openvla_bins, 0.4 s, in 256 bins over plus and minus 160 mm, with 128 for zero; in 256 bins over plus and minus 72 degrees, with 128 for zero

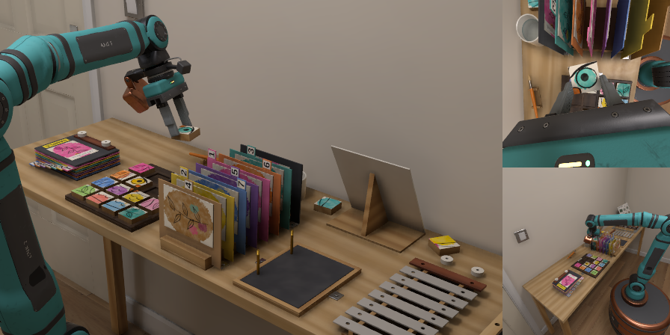R -167 -95 1715, 33 92 22, -42 36 -84, 49. Camera 817, 0 -92 -40

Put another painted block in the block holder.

96 151 159 128 73 105 91
